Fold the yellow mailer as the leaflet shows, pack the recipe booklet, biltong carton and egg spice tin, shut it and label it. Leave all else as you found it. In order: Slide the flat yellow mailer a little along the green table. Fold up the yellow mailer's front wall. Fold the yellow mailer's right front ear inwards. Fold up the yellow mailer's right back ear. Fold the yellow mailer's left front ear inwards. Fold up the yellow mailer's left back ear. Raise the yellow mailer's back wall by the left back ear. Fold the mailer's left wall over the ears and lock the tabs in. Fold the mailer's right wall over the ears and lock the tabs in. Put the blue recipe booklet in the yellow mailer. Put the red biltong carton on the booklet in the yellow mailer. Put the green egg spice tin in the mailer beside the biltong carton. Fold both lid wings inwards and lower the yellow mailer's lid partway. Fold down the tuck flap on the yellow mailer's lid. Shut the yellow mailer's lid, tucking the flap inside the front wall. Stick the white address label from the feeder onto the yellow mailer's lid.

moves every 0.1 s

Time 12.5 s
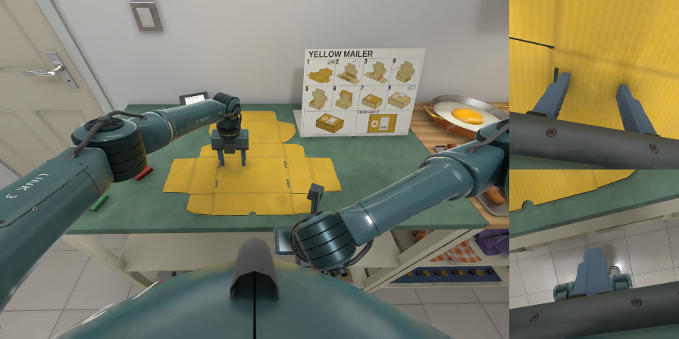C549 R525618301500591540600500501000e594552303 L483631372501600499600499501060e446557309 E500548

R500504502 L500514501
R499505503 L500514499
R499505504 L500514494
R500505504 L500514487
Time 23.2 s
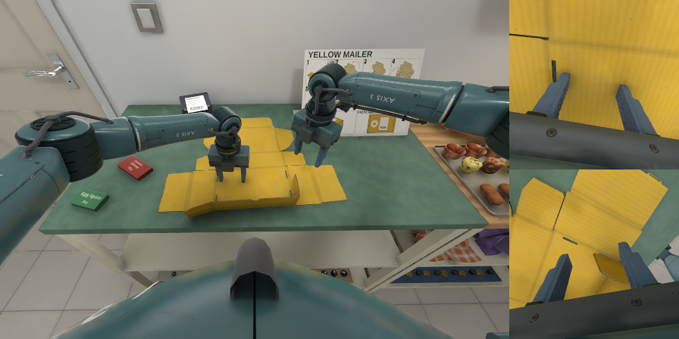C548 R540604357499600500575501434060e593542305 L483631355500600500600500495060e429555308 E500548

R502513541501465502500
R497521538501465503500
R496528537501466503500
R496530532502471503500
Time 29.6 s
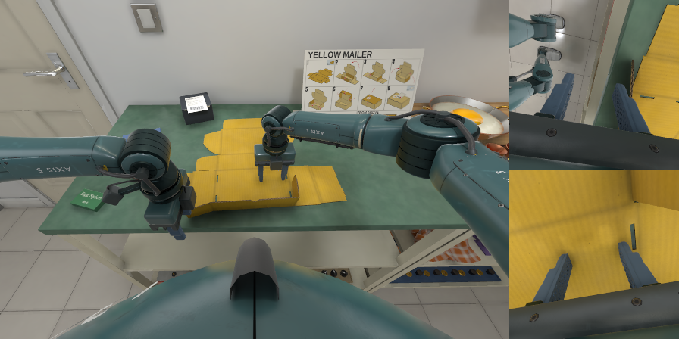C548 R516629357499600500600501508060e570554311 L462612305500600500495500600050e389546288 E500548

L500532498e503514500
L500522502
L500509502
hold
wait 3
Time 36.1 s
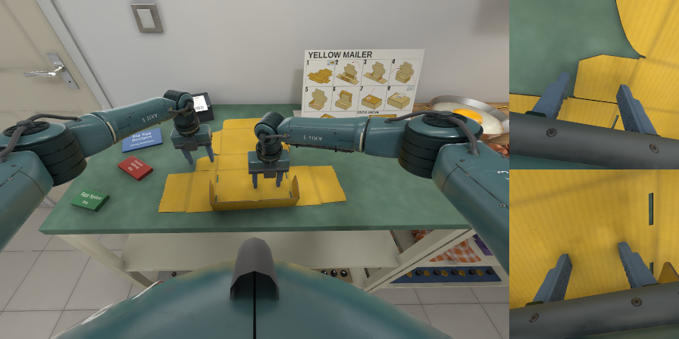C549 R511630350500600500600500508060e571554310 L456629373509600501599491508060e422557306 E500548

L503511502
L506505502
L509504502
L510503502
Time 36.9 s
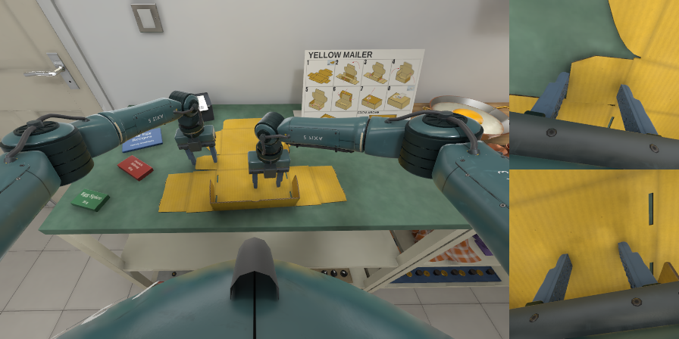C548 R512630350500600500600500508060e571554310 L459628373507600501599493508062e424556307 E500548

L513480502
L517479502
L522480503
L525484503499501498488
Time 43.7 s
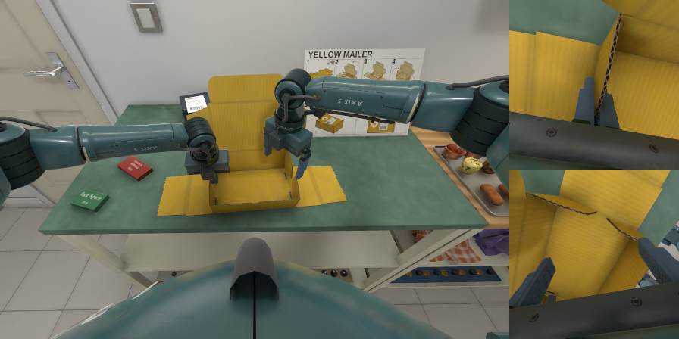C549 R522605349500600501566501425106e584541308 L470628352499598521600500508003e410553302 E500548

R522501504500549500500
R522501504500546500500e514496495
R515501503500529500500
R505500502500511500500
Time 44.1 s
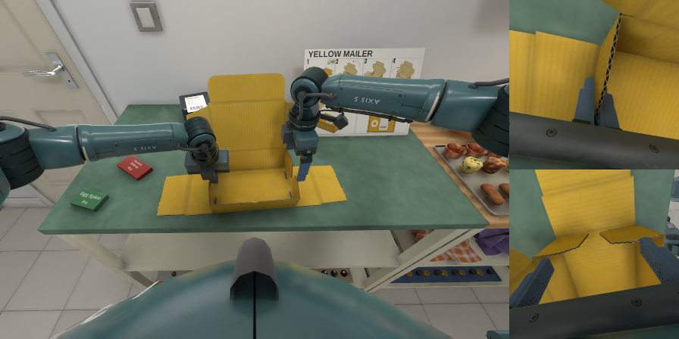C549 R530604350500600501512501401110e589540306 L470627352498598521600500508003e410553302 E500548

hold
hold
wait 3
R500500500
hold
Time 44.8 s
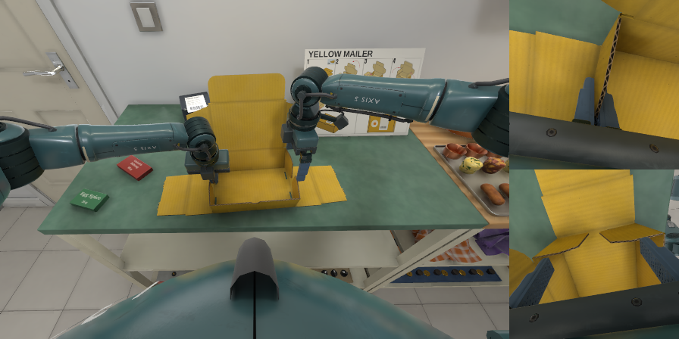C549 R530604350500600501512501401110e590540306 L470628352499598521600500508003e410553302 E500548

hold
hold
R501510501500501500500
R502518502500502500500
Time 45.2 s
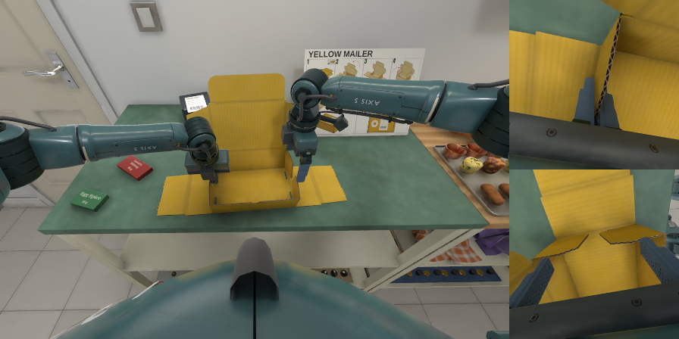C549 R530605350500600501511501401110e590540306 L470628352499598521600500508003e410553302 E500548

R501520501
R500515501
R499510501
R500510500499500500496
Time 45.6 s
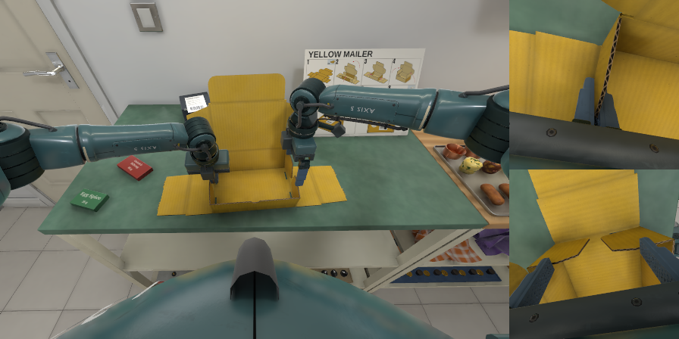C549 R530610351500600500510500400109e589543306 L470628352499598521600500508003e410553302 E500548

R500510500
R501511500500500500496 L500505501
R501512500500500500496
R501513499499500499496
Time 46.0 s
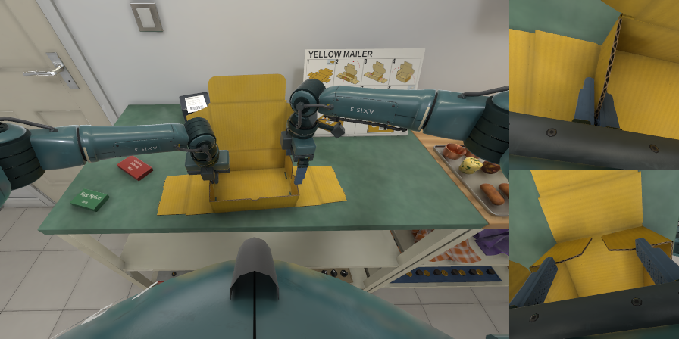C549 R530610352499600502510502400098e589543307 L470628352498598521600500508003e410553302 E500548

R501513499498500499496
R501513498498500499496
R502513498497500500496
R502513497497500499496
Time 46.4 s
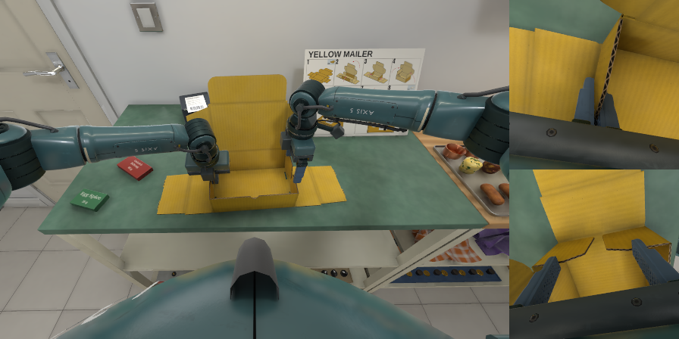C549 R530611352499600504509504401089e589543307 L470628352498598521600500507003e410554302 E500548

R502513497496500499496
R502512497496500499496
R502512497496500499496
R502512497496499499496
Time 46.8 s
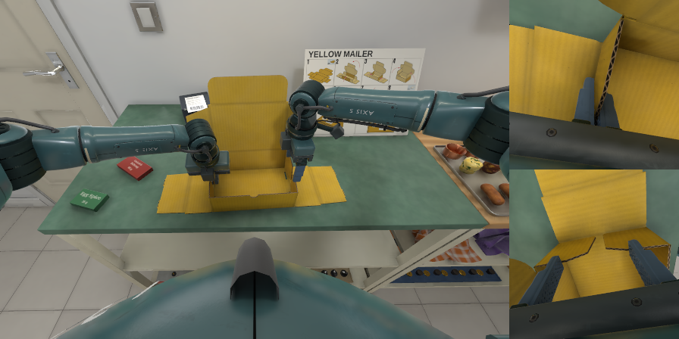C549 R530611352499600504509504401083e589543306 L470629352498598521600500507003e410554302 E500548

R502512496496499499496
R502511496496500500496
R501511496496500500496
R501511496496500499496 L500500501499500499513
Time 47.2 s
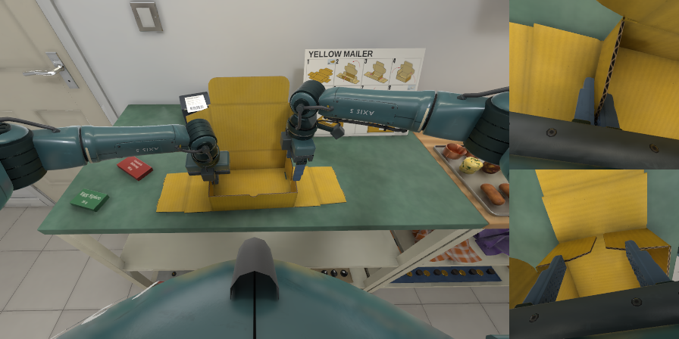C549 R530611352499600504509504401074e589544306 L470629352498598521600501507003e410554302 E500548

hold
hold
hold
R502510497497500500496 L500500500
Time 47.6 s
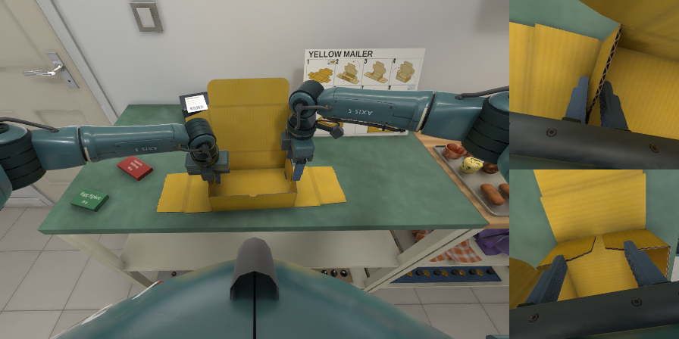C549 R530611352500600502510502400069e589544307 L470629352499598520600500507016e410554302 E500548

R502511497 L500485500
R502510497 L500465500
R502511496 L499451499
R502512495498500499492 L495450495499500500484
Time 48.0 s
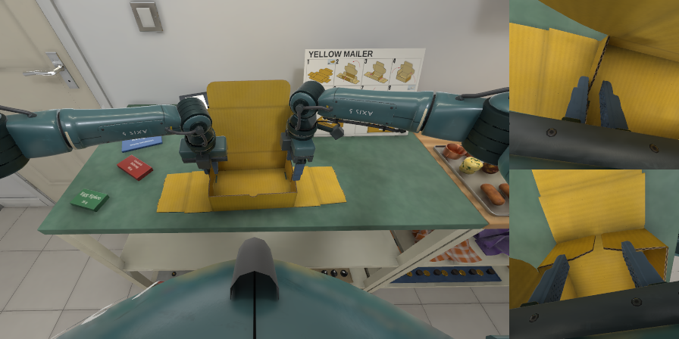C549 R530612351499600502510502400068e589544306 L470616351499598520600500507016e408548301 E500548

R502512494 L485465492497500500500
R502511494 L475486490493500500500
R502512494 L462501489491500500500
R502513494 L452504489490500500500
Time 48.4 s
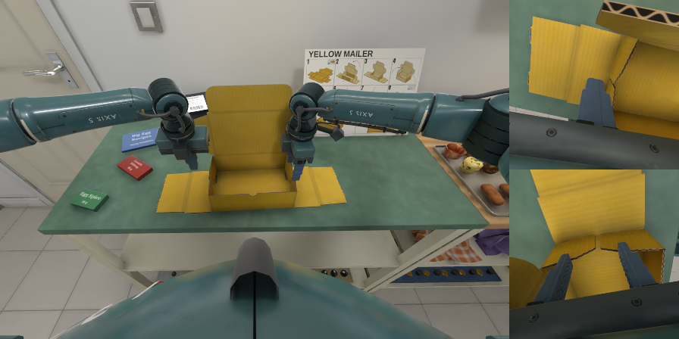C549 R530612351499600502509502400058e589544306 L460607347499599513600500507000e400543297 E500548

R502514494 L448504489490500499500
R502515494 L449505491490500499500
R502516494 L455511494e481498482
R502517494 L461518497497500500500e484503483
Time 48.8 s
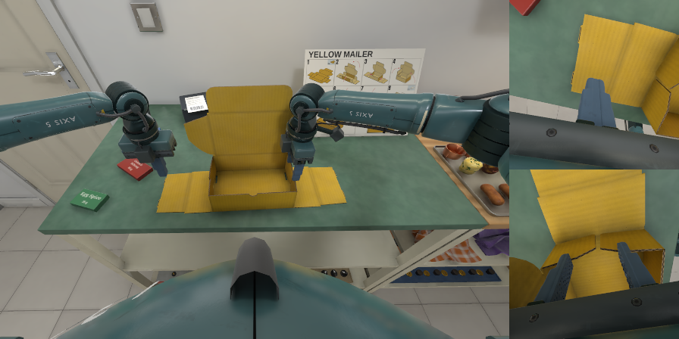C549 R530613351499600502509502400058e589545306 L437611343500600500600500507000e389544288 E500548

R502518494 L466526499e488507486
L469533500
R502519494 L480526500
L492512500
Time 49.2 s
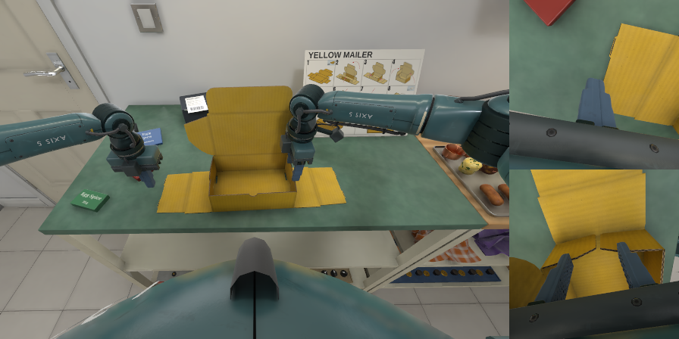C549 R530613351499600502509502400057e589545306 L426622342500600500600500507000e385547283 E500548

L499502501
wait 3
L501500501
L502499501
hold
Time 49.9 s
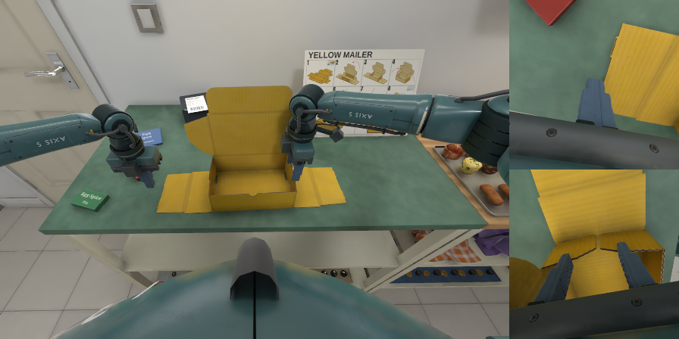C549 R530613351499600502509502400057e589545306 L426622342500600500600500507000e385547283 E500548

L501500502
hold
hold
R500501501500500500500
hold
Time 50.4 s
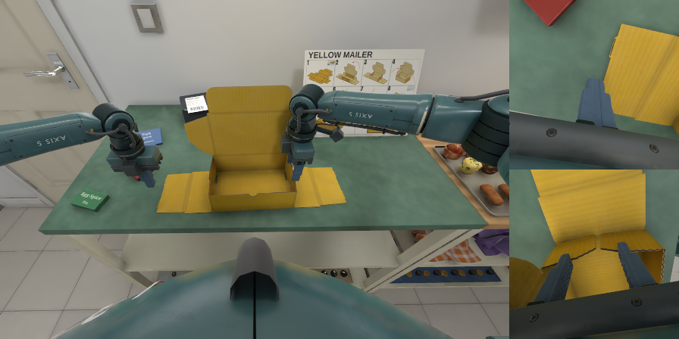C549 R530612351499600502509502400060e589544306 L426622342500600500600500507000e385547283 E500548

hold
hold
hold
R500500500500500500500
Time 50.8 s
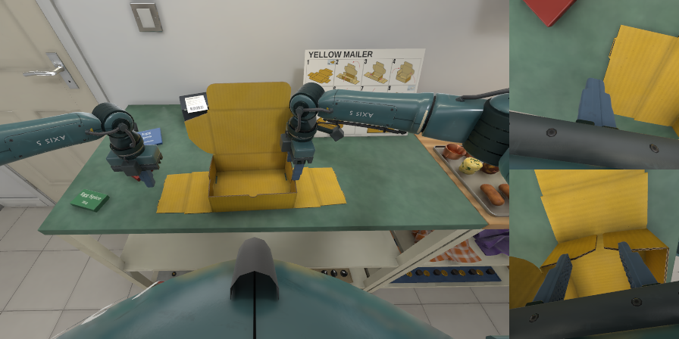C549 R530612351499600503509503400060e589544306 L426621342500600500600500507000e385547282 E500548

hold
hold
hold
R500500500500500500500
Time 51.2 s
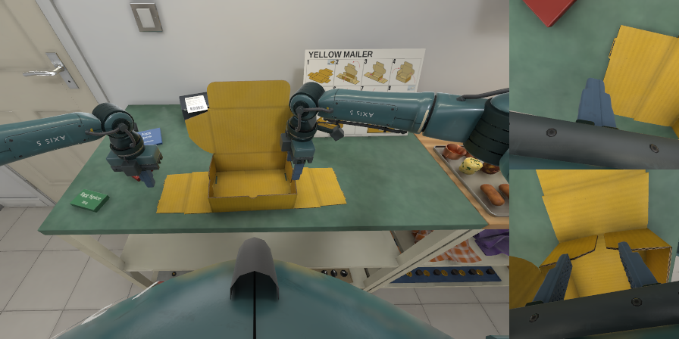C549 R530612351499600503509503400060e589544306 L426621342500600500600500507000e385547282 E500548

hold
hold
hold
hold
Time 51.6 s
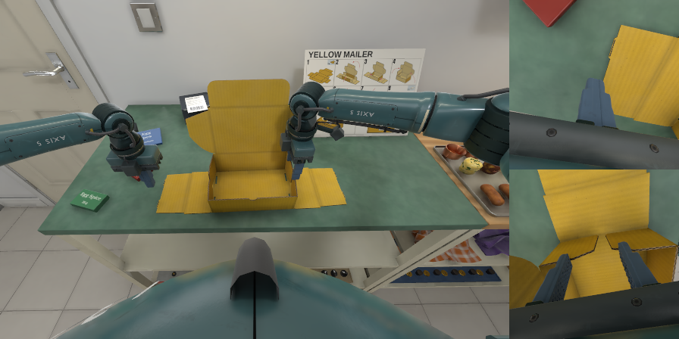C549 R530612351499600504509504401060e589544306 L426622342500600500600500507000e385547282 E500548

R501512496498500500506 L500514500
R502521492497500499500 L501527500500501500500
R503523492 L501529501
R503523493496499499500 L502521502
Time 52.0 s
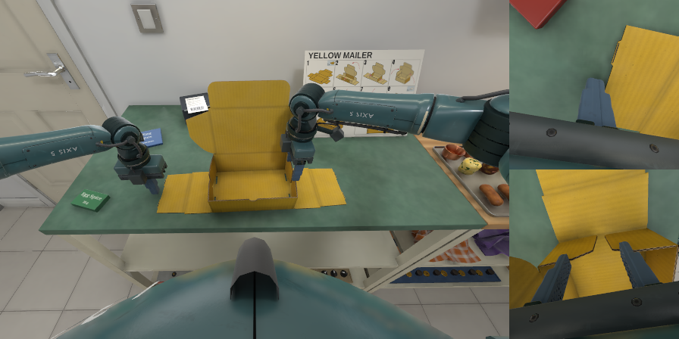C549 R530612351499600503509503400062e590544306 L427631342500600500600500506000e387551284 E500548

L504511502
L505504502
L506501502
L507499502500500499500
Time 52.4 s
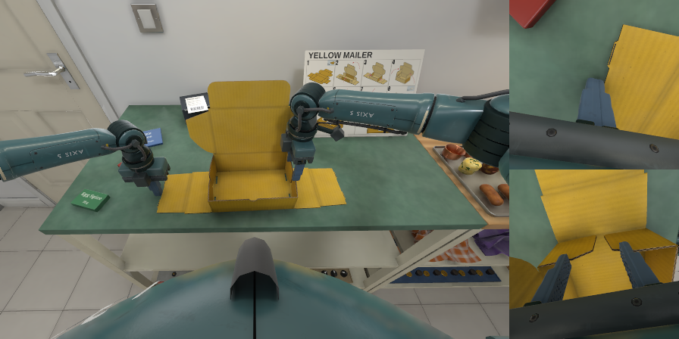C548 R530612351499600503509503400062e590545307 L428632343500600500600500506000e388552285 E500548

L505495502500500495500
L504490502501500490500
R502523494 L505486502501500485500
L507485502501500482500
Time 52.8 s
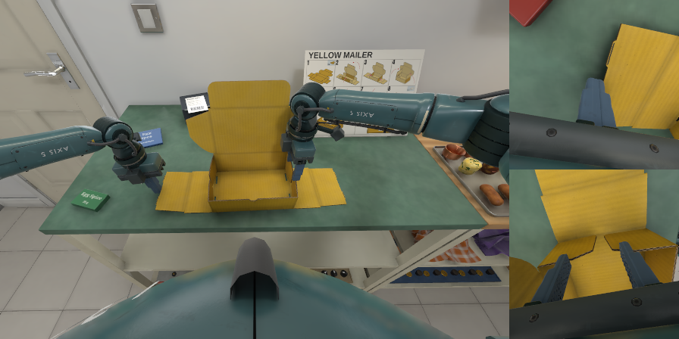C548 R530612351499600502510503400062e590545307 L429629343512599501599488507000e385551282 E500548

L509484502501500480500
L511482502501500479500
L514482503501501479500
L517484503501501481500
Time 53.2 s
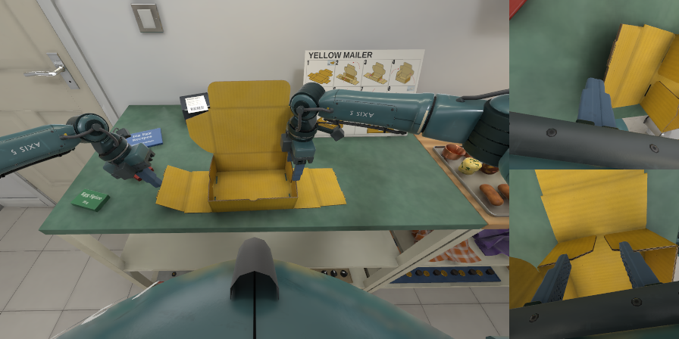C548 R530612351499600502510503400062e590545307 L433621343542591503591458506000e381552276 E500548

L522485503501500484500
L525488503500500488500
L527496503500500493500
L528506504
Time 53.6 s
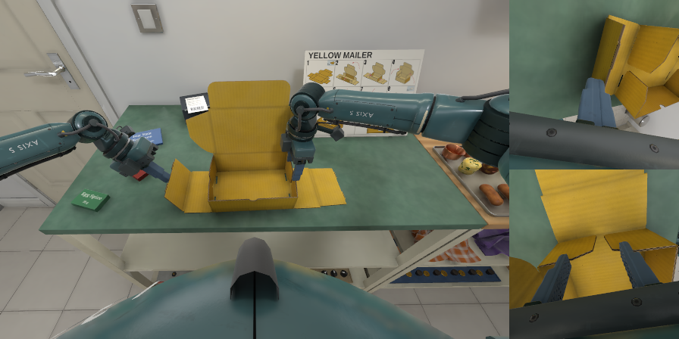C548 R530612351499600502510503400062e590545307 L442617343554584504584446505000e381553275 E500548

L523517503
L513521503
L506519502e504504504
L504512501
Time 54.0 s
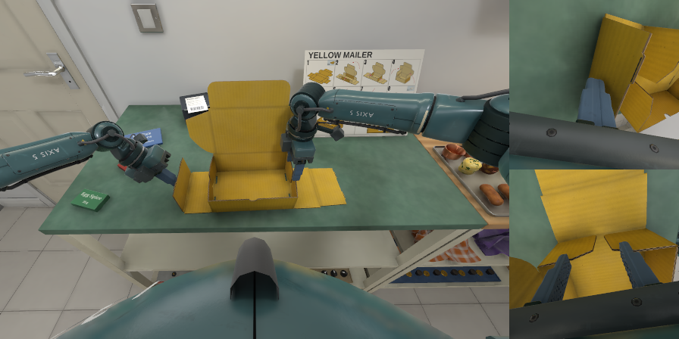C548 R530612351499600502510502400062e590544307 L446623344554584504584446505000e384556278 E500548

L508497502500500502500
L513485502499500504512
L517479502499500507500
L518480502499500511525
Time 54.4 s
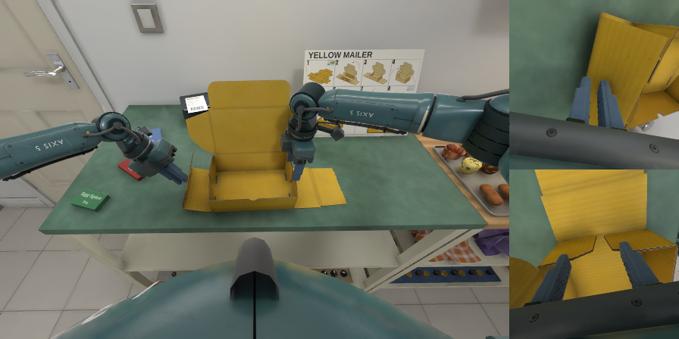C548 R530612351499600502510502400062e590544307 L451617344548588504588452506015e385553281 E500548

L520482502499501514500
L522485502498501516522
L523489502498500518500
L523491502499500519522
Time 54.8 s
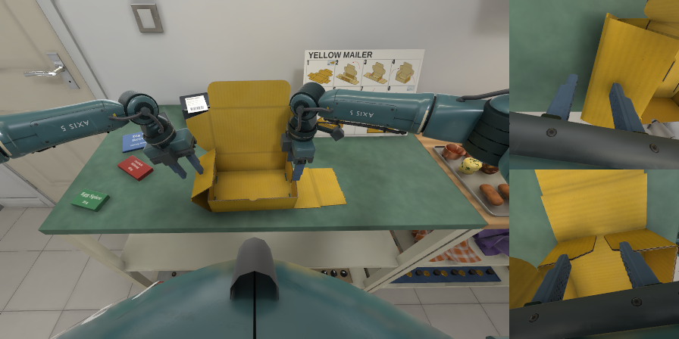C549 R530612351499600502510502400062e590544307 L459612345530595502595470506041e392547290 E500548

L522494502499500519500
L521497503499500518516
L517501503499500515500
L513505503500500511500
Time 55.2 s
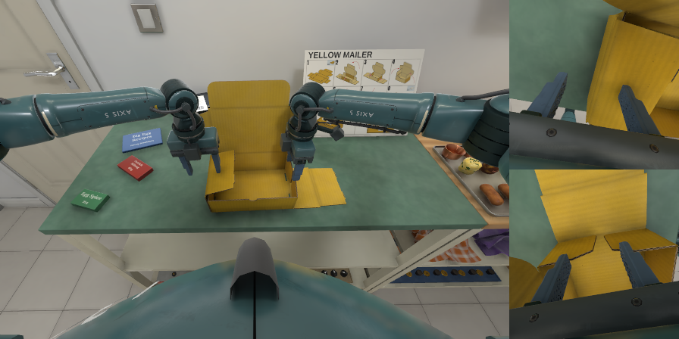C548 R530612351499600502510503400062e589544307 L468610345504600501600496507066e405543301 E500548

L510510505504500506500
L508514507509500503500
L508516508512500501500
L507516508512500501488
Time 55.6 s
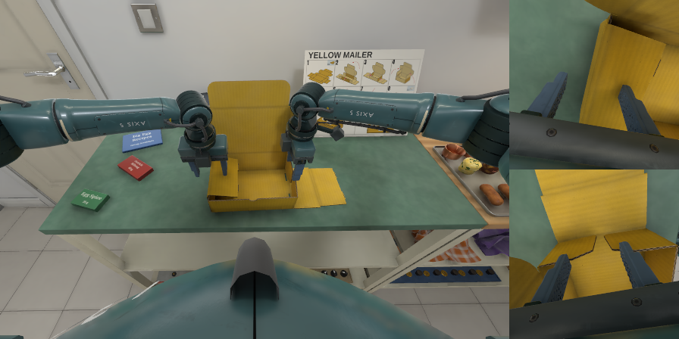C548 R530612351499600502510503400062e590545307 L471614347499599514600500507066e408544303 E500548

L505517508512500501500e501504500
L503517509512500501483e501504500
L501518508513500501500e501506500
L500519508513499501493
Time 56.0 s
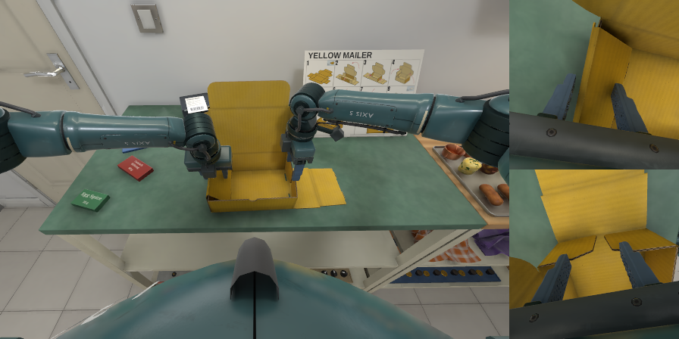C548 R530612351499600503510503401062e589544307 L473620350499595532600499506042e409546303 E500548

L499519507512499501500
L495520507511500502494
L494521506507500502500
L493523504502499502492
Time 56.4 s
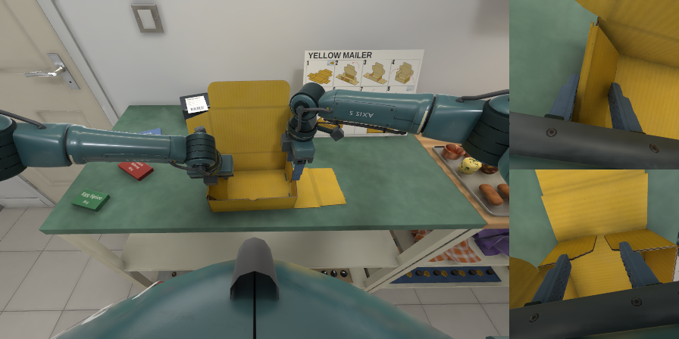C548 R530612352499600503510503401062e589545307 L473623352499589545600498506036e408549302 E500548

L491520502
L489516502498499502490
L488513501498499502490
L487510501498499502490
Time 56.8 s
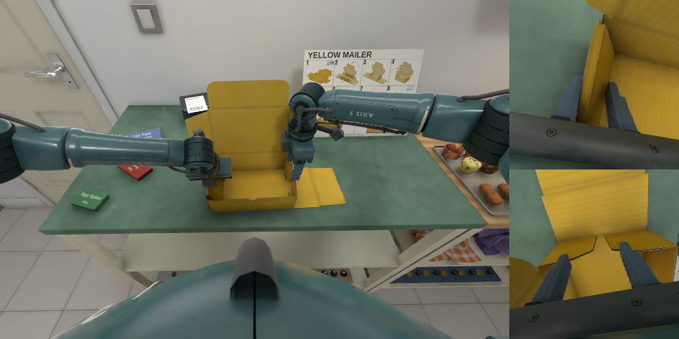C548 R529612352498600503510503401062e589545307 L472624352499589545600498506030e407549302 E500548

L488509501498499502490
L489508501498499503490
L490511501498499503490
L491514501498499503490
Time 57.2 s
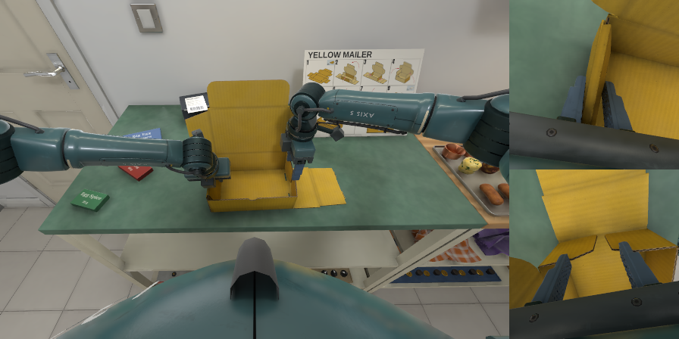C548 R530612352498600504510504401061e589544307 L471625352499589545600498506021e406550301 E500548

L491519501498499503490
L492524501498499503490
L492527501498499502490
L493527501
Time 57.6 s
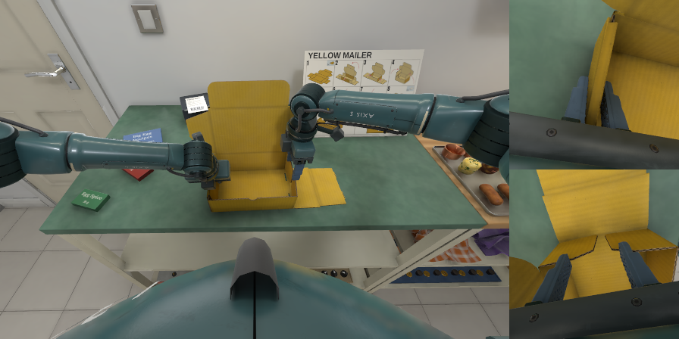C548 R530612352499600504510504401061e589545307 L471628352499589546600498506016e407551301 E500548

hold
L493521500
hold
hold
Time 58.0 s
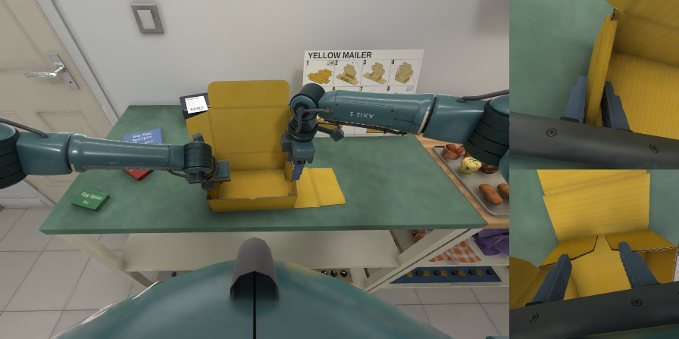C548 R530612352498600505510505401061e589545307 L471628352499589546600497506018e407552301 E500548

hold
L493521500
hold
hold
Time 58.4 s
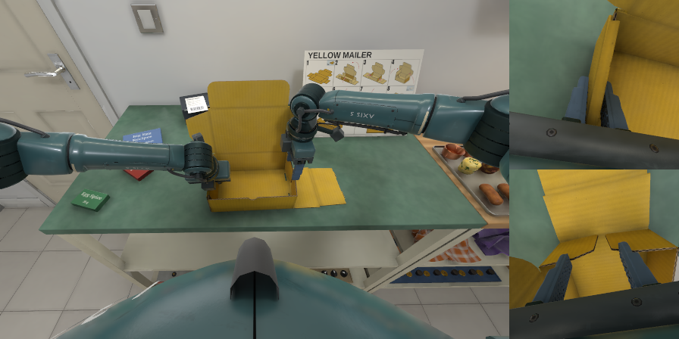C548 R530612352498600505510505401060e590545307 L471628352499589546600498507016e407551301 E500548

L494511500
L494502500
L495497500
R502522492 L495493500
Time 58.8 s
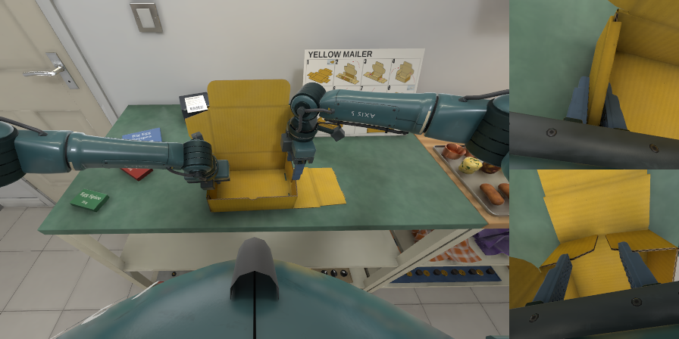C549 R530612352499600505510505401060e590544306 L470627351498590544600499507014e407551301 E500548

L496494501499500501490
hold
R500522493495500499500 L498500502500500500495
L499499502500500498495
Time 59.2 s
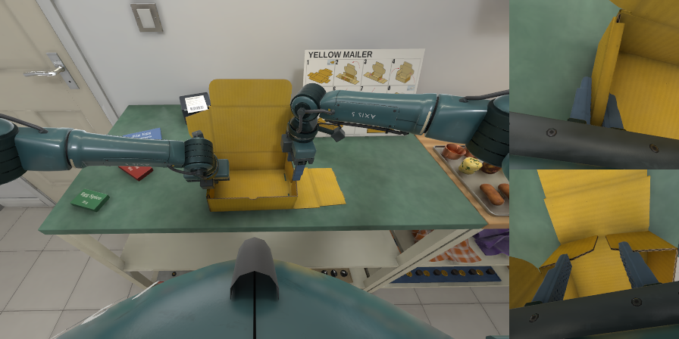C549 R530612351499600505509505401061e590544306 L470626351495590543600502507009e407550301 E500548

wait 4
L500501501500500500500
hold
hold
hold
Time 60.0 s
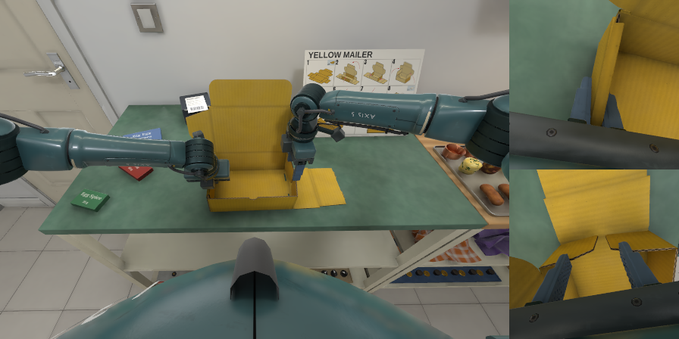C549 R530612351499600505509505401061e590544306 L470627351495590543600503507008e408550301 E500548

L500501502500500499509
hold
L500502502
L499505502500500498500
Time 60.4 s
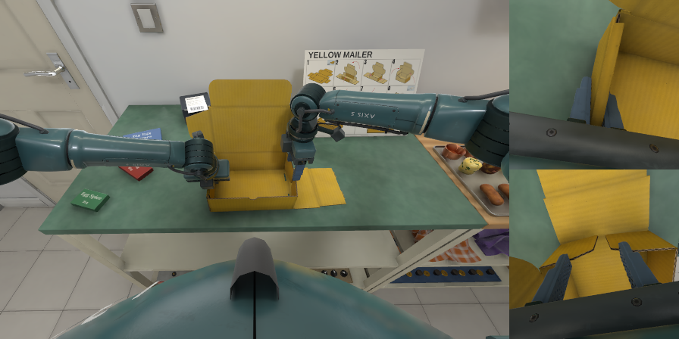C549 R530612351499600504509505401061e590544306 L470627351495590543600502507009e408550301 E500548

L499509502
L499513502
L500514502
L500516502500500500500
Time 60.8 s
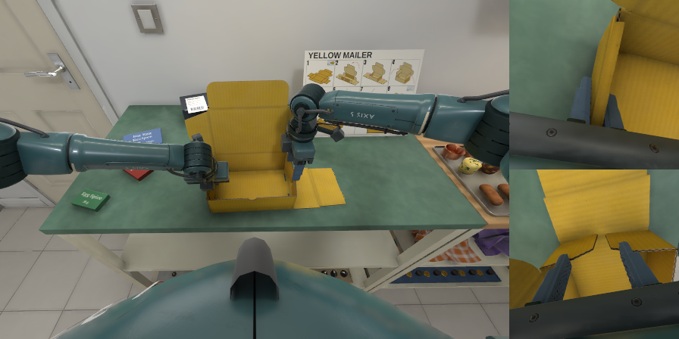C548 R530612352499600505509505401062e590545307 L470629352497590544600500506009e407551301 E500548

L500517502
hold
hold
hold
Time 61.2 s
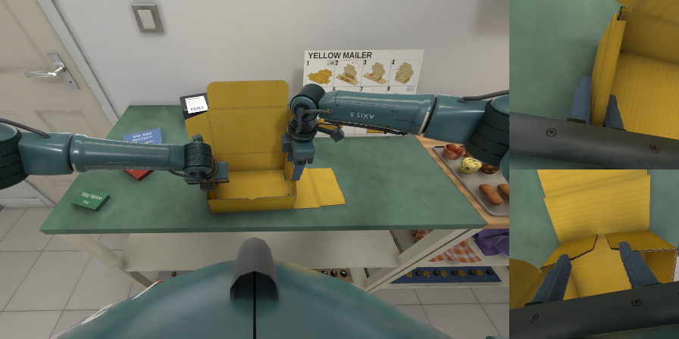C548 R530612352499600505509505401061e590545307 L470629352497590543600500507009e407552301 E500548

L500518503
L500520503
hold
hold
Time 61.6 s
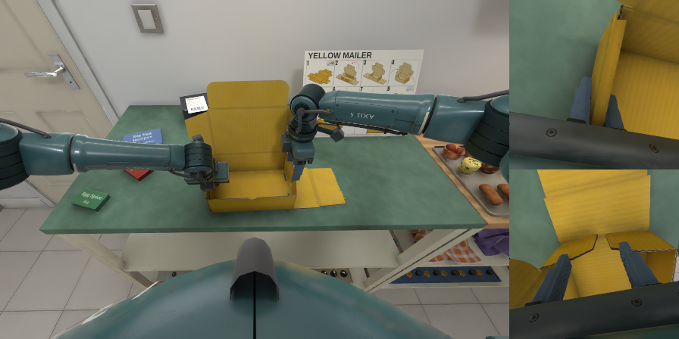C548 R530612352499600505509505401061e590545307 L470630352497590543600500507009e407552302 E500548

hold
hold
L499519503
hold
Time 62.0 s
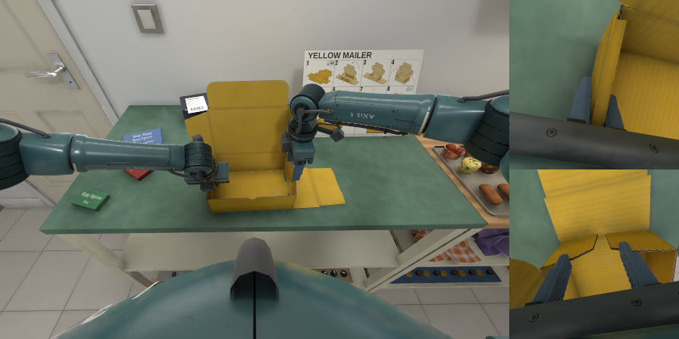C548 R530612352499600505509505401061e590545307 L470630352497590543600500507010e407552302 E500548

hold
hold
hold
hold
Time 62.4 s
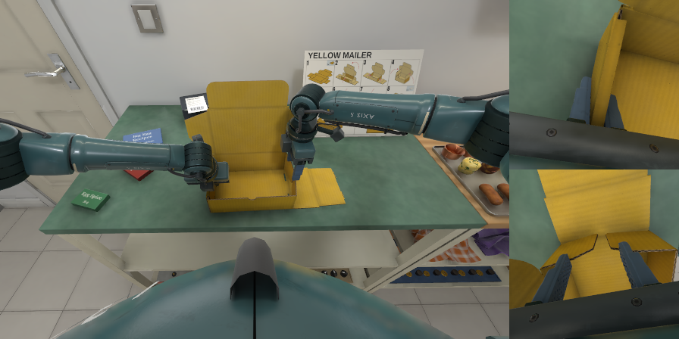C548 R530612352499600505509505401061e590545307 L470630352497590543600500507010e407552302 E500548

hold
L500521503
L500523503
R501522493 L499524503
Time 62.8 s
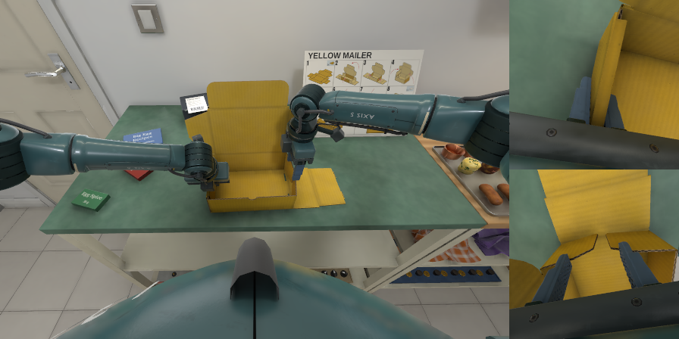C548 R530612352499600505509505401061e590545307 L470630352497590543600500507010e407552302 E500548

hold
hold
hold
hold
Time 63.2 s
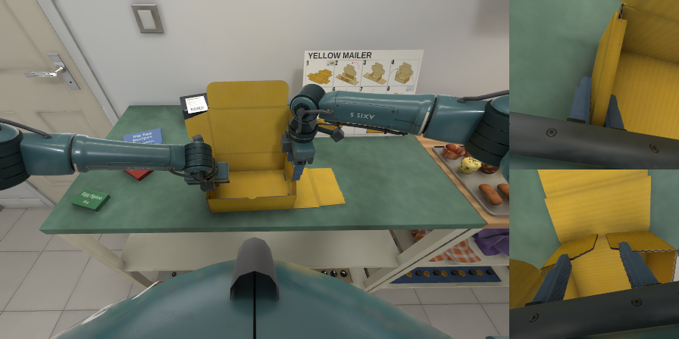C548 R530612352499600505509506401061e590545307 L470630352497590542600500507010e407552302 E500548

hold
hold
hold
hold
L499524503
